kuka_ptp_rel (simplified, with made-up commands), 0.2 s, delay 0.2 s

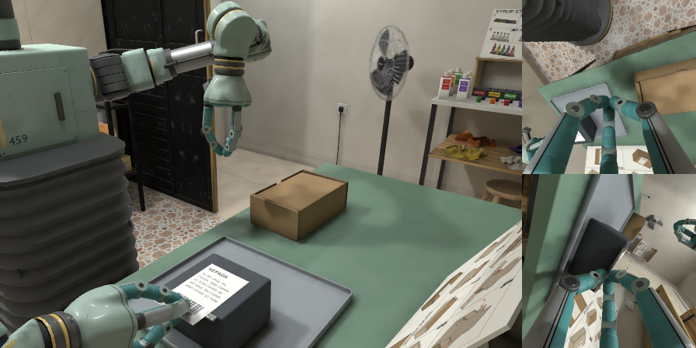R joints 57 27 -39 61 143 -95 -45, 610 -88 87, 0 94 -34, 0 34 94, 2, tips 0 -12 147, 6 3 148, -7 4 148. L joints 110 53 -91 117 145 -109 20, 421 224 187, 2 -14 -99, -18 97 -14, 0, tips 0 9 146, 7 -3 147, -6 -3 146. Torso joints 292. Base. Camera 963 -360 454, -56 73 -38, 79 61 1

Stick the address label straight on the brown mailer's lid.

R: PTP_REL {A1 0.02, A2 -0.02, A3 0.00, A4 -0.08, A5 0.02, A6 -0.03, A7 -0.03}
R: GRIP(2.7)
R: SET_thumb({thumb_x 0.0, thumb_y 1.1, thumb_z -1.2})
R: SET_index({index_x -1.9, index_y -0.8, index_z -0.9})
R: SET_middle({middle_x 1.4, middle_y -0.9, middle_z -1.8})
